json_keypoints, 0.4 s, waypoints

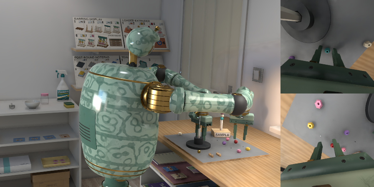R 593 -180 53, 0 2 -100, -71 71 2, 34. L 475 -26 23, 0 0 -100, 0 100 0, 34. Base. Camera -724 -1394 590, 51 84 -19, 86 -51 3
{"right": {"points": [593.0, -182.5, 173.2, 611.8, -199.1, 52.7, 573.4, -160.9, 53.7]}, "left": {"points": [475.2, -25.7, 142.6, 475.1, 1.2, 22.7, 475.2, -52.4, 22.6]}, "base": [0.0, 0.0, 0.000]}

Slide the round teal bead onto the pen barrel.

{"left": {"points": [475.0, -25.6, 146.5, 475.0, -8.2, 26.5, 475.0, -42.8, 26.5]}, "base": [0.2, -0.3, 0.000]}
